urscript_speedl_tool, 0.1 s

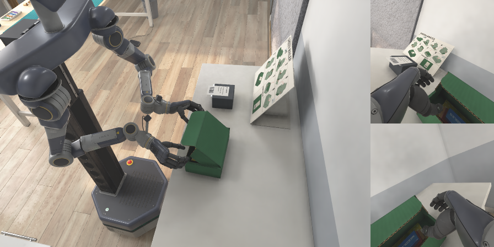R -78 850 601, 88 45 13, 22 -16 -96, 52, tips 15 13 125, 21 81 125, 4 80 125, -13 81 121, -28 83 109. L -18 849 795, 68 45 -58, -70 16 -70, 60, tips 15 -10 125, 21 -84 125, 4 -84 126, -12 -84 122, -27 -87 109. Base. Camera 973, -6 74 67, 100 8 0

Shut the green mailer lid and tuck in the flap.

speedl(in_tool([-0.007, 0.070, -0.127, 0.23, -0.26, -0.63]), a=5) # right
rq_move(116) # right
set_thumb([0.000, 0.000, 0.000]) # right
set_index([0.000, 0.000, 0.000]) # right
set_middle([0.000, 0.000, 0.000]) # right
set_ring([0.000, 0.000, 0.000]) # right
set_little([0.000, 0.000, 0.000]) # right
speedl(in_tool([-0.012, -0.084, -0.086, -0.35, -0.04, 0.50]), a=5) # left
rq_move(96) # left
set_thumb([0.000, 0.000, 0.000]) # left
set_index([0.000, 0.000, 0.000]) # left
set_middle([0.000, 0.000, 0.000]) # left
set_ring([0.000, 0.000, 0.000]) # left
set_little([0.000, 0.000, 0.000]) # left
set_base([0.000, 0.000, 0.00])
